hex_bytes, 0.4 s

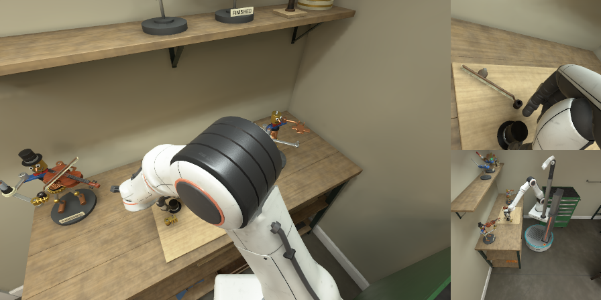R -217 734 443, -1 100 0, 30 1 95, 30, tips 21 31 177, 22 103 178, 8 62 105, -14 57 93, -30 55 84. Base. Head 0 45. Camera 803, 0 71 71, 100 0 0

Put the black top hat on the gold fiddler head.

8018098D6800800800C627FD7EF801800800800800800800800800800800800800800800800800800
